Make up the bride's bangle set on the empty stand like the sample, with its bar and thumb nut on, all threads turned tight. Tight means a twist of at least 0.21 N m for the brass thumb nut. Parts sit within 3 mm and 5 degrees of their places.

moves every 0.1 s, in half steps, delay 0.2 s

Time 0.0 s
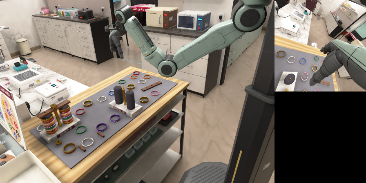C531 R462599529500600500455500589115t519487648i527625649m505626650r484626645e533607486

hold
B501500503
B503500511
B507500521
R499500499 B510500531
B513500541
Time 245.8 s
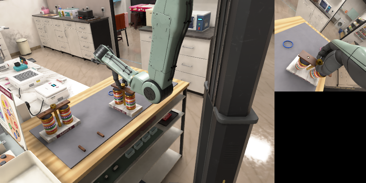C531 R468637499501600499558500581023t517533649i531576650m508575650r486551567e512599416

R501500499500428500500t499497499i500504500m500504499
R501500499500432500500t499497499i500504500m500503500
R500500500501436501500m500502500r500500501
R500502500500438503500t501500500i500502500m500502500r500498505
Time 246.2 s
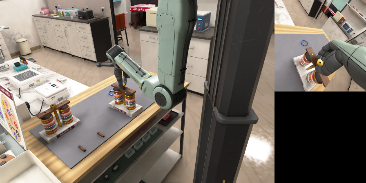C531 R468637499501600500506500600029t518530648i531579650m508579649r486551567e523601406

R501502499499440501500t501501501m500502500r501497508
R500500500500442500500t502501501r501497508
R500500500500444500500r501499507
R501500501500444500500r500500504
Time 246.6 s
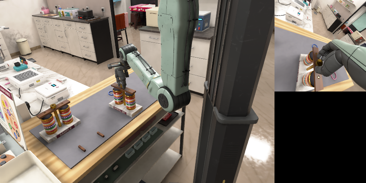C531 R468637499501600500460500592033t518530648i531582650m508581650r486549574e526601402

R501500501500442500500
R500502500500438500500
R500502500499434501500
R500500500499430501500r500500501
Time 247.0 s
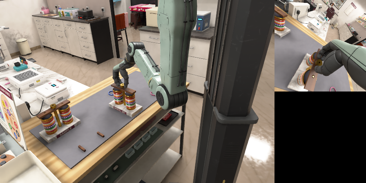C531 R468637499501600501424500566033t519530649i531582650m508581650r487548579e525601405

R501500501499428499500
R501500501499426499500
R500500500499424499500t500501500
R500500500499424499500
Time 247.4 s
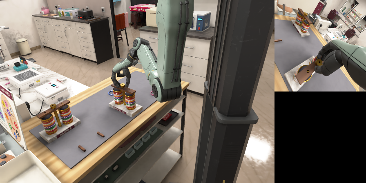C531 R468637499500600501402500518033t520530649i531582650m508581650r487548580e521600416

R500500500499428499500
R500500500499440499500
R501500499499458499500
R501500499499478499500
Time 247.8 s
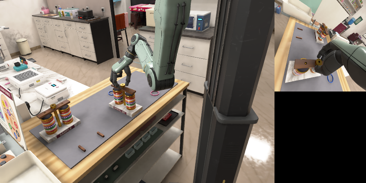C531 R468637500499600501407500463032t520531649i531582650m508581650r487548580e517597432

hold
hold
hold
hold
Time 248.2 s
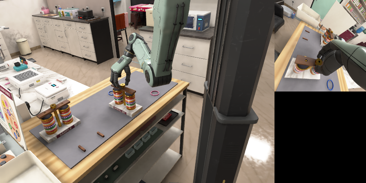C531 R468637499500600501413500450032t520531649i531582650m508581650r487548580e515595437

R500502497499502499500t500504500i500497500m500497500
R500502497499506499500t500505500i500494500m500494500
R501500499499512499500t500505500i500491500m500496500
R501500499500520500500t500499500i500495500m500496500
R500502497500542500500t500499500i500498500m500496500
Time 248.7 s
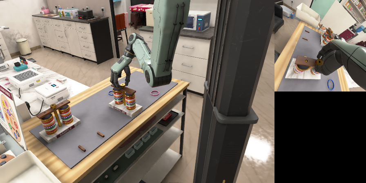C531 R468638499500600500412500452028t520532649i531579650m508579650r487548580e515595437

R500500497500566500500i500501500
R501500499500578500500t501506499i499497499m500500499
R500500500501580501500t501512497i499495498m500497498r500500497
R500500500501578501500t502517496i499492498m500495497r500500496
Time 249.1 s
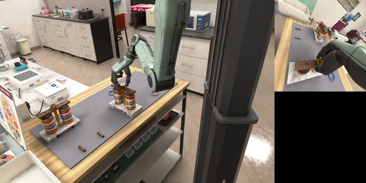C531 R468638499501600499402501482024t519532649i531575650m508575650r487548580e518597429

R500498500501578501500i499492498m500494498
R499498501503574500500r500500496
R499498501503570500500i498492498m500494498
R500498500503566500500r500500497
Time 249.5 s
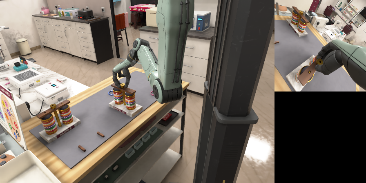C531 R468638499500600499408500540020t519535648i531574650m508575649r487548576e522600412

R500498500500560500500r500501497
R500498500500558500500
R500500500501558499500r500501497
R500498500501560499500
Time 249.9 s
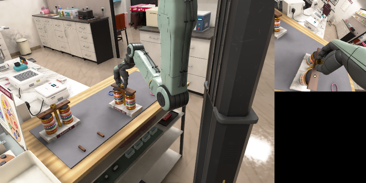C531 R468638499500600499439501579020t519535649i531574650m508575649r487549572e525601403

R500498500500560500500r500501497
R500500500500560500500
R500498500500560500500
R500498500500564500500i499491497r500501499
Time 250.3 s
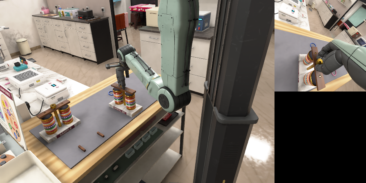C531 R468638499500600499480500598020t519535649i531574650m508575649r487550569e526601402

R500500500500568500500
R500498500499564499500
R500498500499552499500
R500498500500536500500
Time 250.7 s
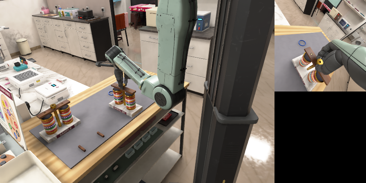C531 R468638499499600500529500596020t519535649i531574650m508575649r487551567e522601407

R500498500500516500500
hold
hold
hold
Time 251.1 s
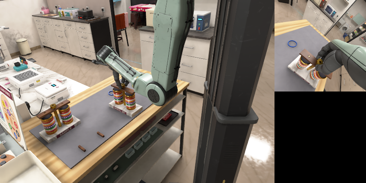C531 R468638499499600501554500584020t519535649i532574650m508575649r487551567e516600412

hold
R499496499
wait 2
R500496500499496499500t502508498i499495499m500497499
R500496500499484499500t500501500i500499500m500499500
